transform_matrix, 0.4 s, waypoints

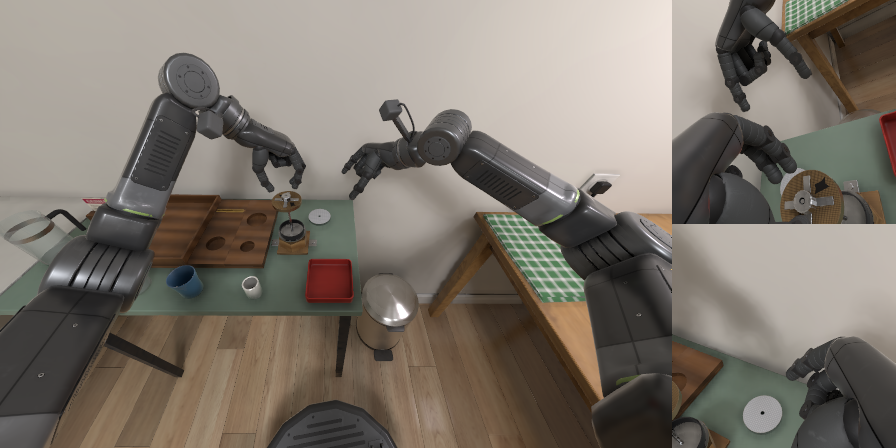R 579 -117 191, -1 61 -79, 100 1 0, 61, tips 15 -5 124, 15 98 125, 6 44 74, -10 40 66, -22 39 59. L 560 38 209, -1 -1 -100, -24 97 -1, 36, tips 15 -22 124, 24 -73 125, 6 -72 125, -10 -40 66, -21 -39 59. Base. Camera 141 -15 499, 69 -11 -71, -15 -99 2
right matrix: -0.002 1.000 -0.007 0.579 0.789 0.006 0.615 -0.117 0.615 -0.005 -0.789 0.191; gripper: 0.061; thumb: 0.015 -0.005 0.124; index: 0.015 0.098 0.125; middle: 0.006 0.044 0.074; ring: -0.010 0.040 0.066; little: -0.022 0.039 0.059
left matrix: -0.972 -0.237 -0.011 0.560 -0.236 0.972 -0.011 0.038 0.013 -0.008 -1.000 0.209; gripper: 0.036; thumb: 0.015 -0.022 0.124; index: 0.024 -0.073 0.125; middle: 0.006 -0.072 0.125; ring: -0.010 -0.040 0.066; little: -0.021 -0.039 0.059
base: 0.000 0.000 0.000

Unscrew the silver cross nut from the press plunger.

right matrix: -0.002 1.000 -0.007 0.579 0.789 0.006 0.614 -0.117 0.614 -0.005 -0.789 0.192; little: -0.021 0.039 0.059
left matrix: -0.976 -0.219 -0.005 0.561 -0.219 0.976 0.002 0.036 0.005 0.003 -1.000 0.205; gripper: 0.035; thumb: 0.015 -0.021 0.124; middle: 0.006 -0.071 0.125; little: -0.021 -0.039 0.060
